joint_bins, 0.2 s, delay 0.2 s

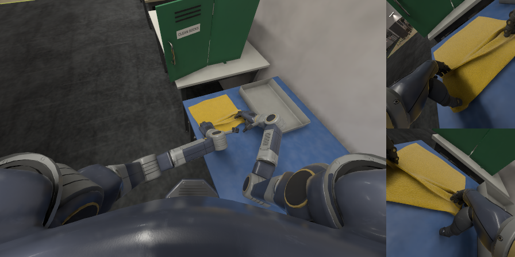R joints 32 13 -6 78 35 -67 -50, 497 -294 21, 2 10 -99, 94 33 6, 85, tips 15 -2 124, 21 99 125, 4 98 125, -12 99 121, -28 95 107. L joints -26 25 -45 69 -23 -82 92, 430 -96 22, 8 -7 -99, -94 -33 -5, 83, tips 16 0 125, 21 -98 125, 4 -98 126, -12 -98 121, -27 -93 108. Torso joints 673. Base. Head 0 62. Camera 96 -1 715, 47 0 -88, 0 -100 0

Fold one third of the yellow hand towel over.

127 129 127 127 127 128 129 255 128 127 128 128 129 128 128 130 128 128 127 129 128 129 127 129 128 129 128 128 129 128 255 128 130 127 128 126 128 128 130 128 128 129 129 128 127 127 128 128 128 128 128 128
